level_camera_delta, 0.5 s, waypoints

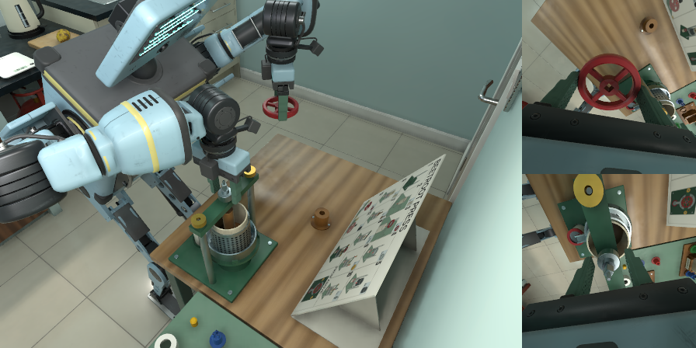R -90 560 526, 1 100 -1, 82 -1 -57, 48. L 36 496 762, 0 100 0, 6 0 -100, 88. Base. Camera 1578, -2 69 72, 100 3 0

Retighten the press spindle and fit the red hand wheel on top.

R500499500500498500452 L500500500500500500490 B500500500
